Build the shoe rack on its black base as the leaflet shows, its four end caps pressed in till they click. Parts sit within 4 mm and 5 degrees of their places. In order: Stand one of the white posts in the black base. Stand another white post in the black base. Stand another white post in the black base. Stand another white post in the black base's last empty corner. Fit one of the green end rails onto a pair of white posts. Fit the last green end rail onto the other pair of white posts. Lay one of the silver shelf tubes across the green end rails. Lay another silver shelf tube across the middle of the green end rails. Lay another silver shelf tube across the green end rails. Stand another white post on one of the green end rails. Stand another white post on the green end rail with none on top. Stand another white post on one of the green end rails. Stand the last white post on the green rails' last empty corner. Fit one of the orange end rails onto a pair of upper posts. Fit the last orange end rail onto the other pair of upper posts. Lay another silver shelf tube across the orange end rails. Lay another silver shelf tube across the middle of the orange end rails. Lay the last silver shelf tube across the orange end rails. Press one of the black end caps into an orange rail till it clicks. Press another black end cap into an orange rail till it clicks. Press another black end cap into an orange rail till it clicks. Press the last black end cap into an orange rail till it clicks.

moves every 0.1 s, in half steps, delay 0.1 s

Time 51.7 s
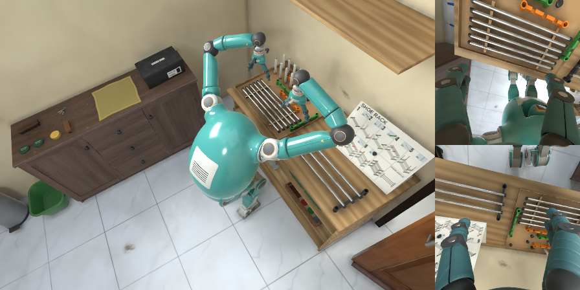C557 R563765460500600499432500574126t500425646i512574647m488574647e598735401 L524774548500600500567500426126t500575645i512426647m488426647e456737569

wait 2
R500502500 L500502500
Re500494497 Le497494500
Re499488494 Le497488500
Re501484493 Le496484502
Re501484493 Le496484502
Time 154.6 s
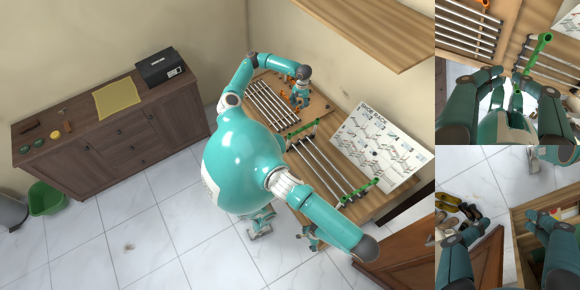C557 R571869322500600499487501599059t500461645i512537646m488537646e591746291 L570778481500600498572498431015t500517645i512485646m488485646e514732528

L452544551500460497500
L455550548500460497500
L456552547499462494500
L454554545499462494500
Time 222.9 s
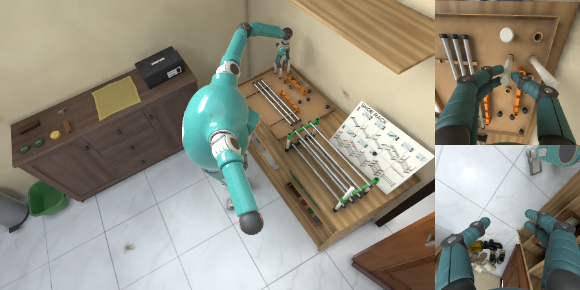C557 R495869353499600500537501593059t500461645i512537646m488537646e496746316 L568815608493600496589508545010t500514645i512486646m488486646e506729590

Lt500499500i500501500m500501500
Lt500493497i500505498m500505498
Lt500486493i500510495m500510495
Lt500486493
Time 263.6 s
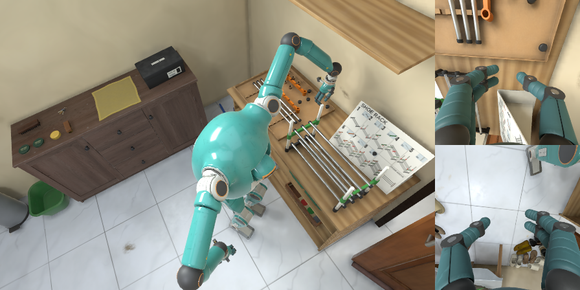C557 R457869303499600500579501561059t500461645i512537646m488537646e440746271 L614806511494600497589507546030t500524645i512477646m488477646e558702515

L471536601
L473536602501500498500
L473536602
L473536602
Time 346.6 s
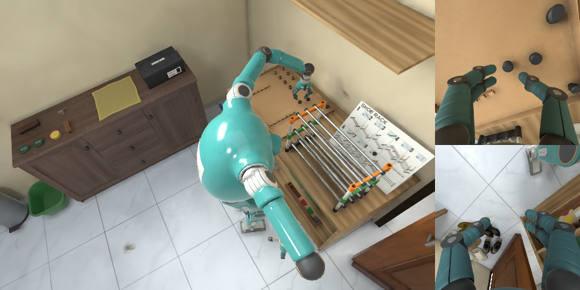C557 R536869314499600500520501598059t500461645i512537646m488537646e544746278 L592831543496600500599504491037t500528645i512473647m488473646e529737542

L502538501t500494499i500505499m500504500
L502534501500500500500t500498500i500503500m500502500
L500530500t500493498i500506498m500505499
L498524499t500486496i500512497m500511497
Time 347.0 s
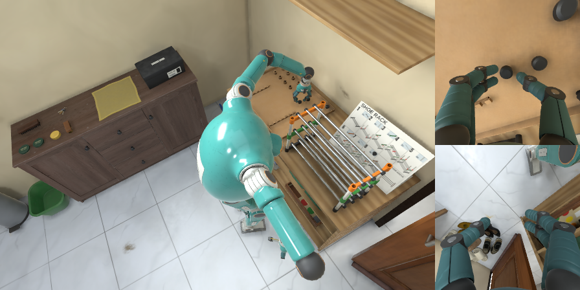C557 R536869314499600500520501598059t500461645i512537646m488537646e544746278 L593839543495600500599505490030t500524645i512477646m488476646e532741540

L500514500t500501501i500499501m500500501
hold
Lt500509503i500494502m500494502
Lt500498501i500503500m500503500
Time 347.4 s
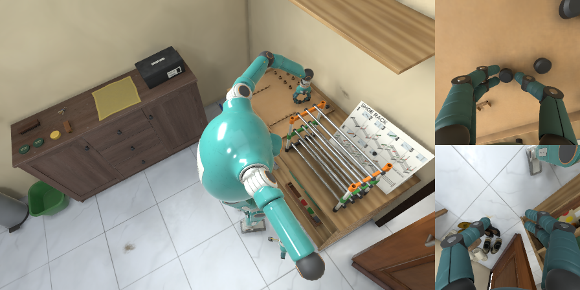C557 R536869314499600500520501598059t500461645i512537646m488537646e544746278 L593842543495600500599505490027t500522645i512478647m488478647e532743540

Li500506500m500505500
Lt500494500
Lt500494500i500505500m500505500
Lt500495500i500506500m500505500
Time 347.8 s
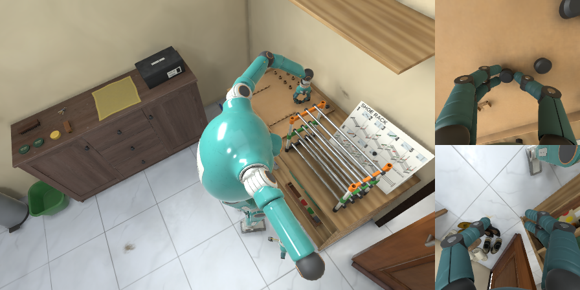C557 R536869314499600500520501598059t500461645i512537646m488537646e544746278 L593842543495600500599505490020t500519646i512482647m488481647e532743540

Lt500499500i500503500m500502500
Lt500490496i500508497m500507497
Lt500480491i500514494m500514494
Lt500473485i500520490m500520491
Lt500474486i500519491
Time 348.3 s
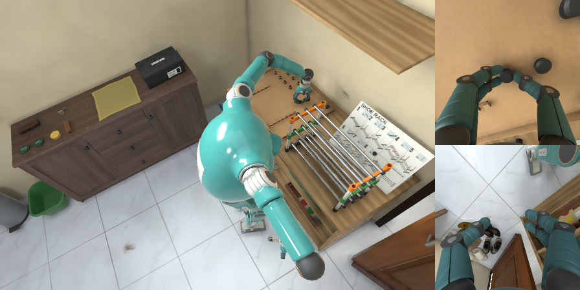C557 R536869314499600500520501598059t500461645i512537646m488537646e544746278 L593842543495600500599505490016t500517646i512485647m488484646e532743540

Lt500474487i500520491m500520492
hold
hold
L500476500
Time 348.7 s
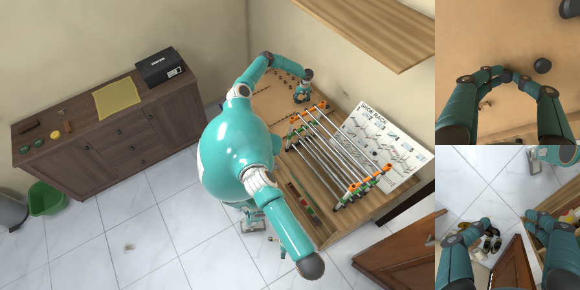C557 R536869314499600500520501598059t500461645i512537646m488537646e544746278 L593842543495600500599505490014t500515645i512485646m488484646e532743540

L500452497e491464508
L495428488
L487418471
L480412455
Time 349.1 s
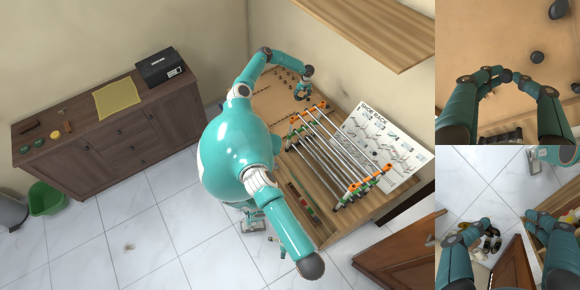C557 R536869314499600500520501598059t500461645i512537646m488537646e544746278 L592830541495600500599505490014t500515645i512485646m488484646e530737541

L475416440
L471422432
L469426428499498502500
L466428422
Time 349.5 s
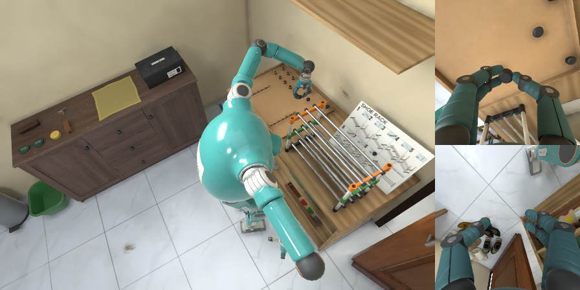C557 R536869314499600500520501598059t500461645i512537646m488537646e544746278 L586813528496600501599505490014t500515645i512485646m488484646e523726544

L466430422
L466434422
L466434419499498502500
L464434418e501470493
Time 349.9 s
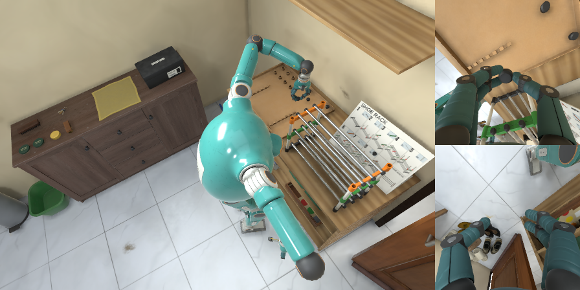C557 R536869314499600500520501598059t500461645i512537646m488537646e544746278 L579798511495600500600505491014t500515645i512485646m488484646e518719545

L466434419
L467432421
L467430421500498500500
L466430422
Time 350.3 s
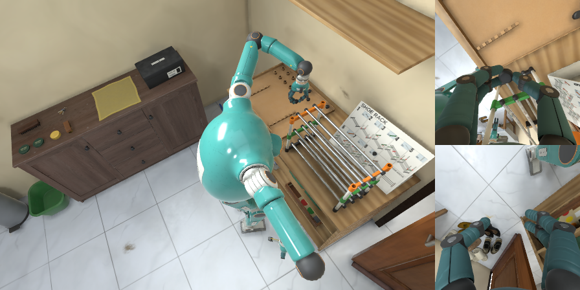C557 R536869314499600500520501598059t500461645i512537646m488537646e544746278 L572783494495600500600505492014t500515645i512485646m488484646e519714543

L466430422
L467430423
L469432422499498502500
L470436418e545462462
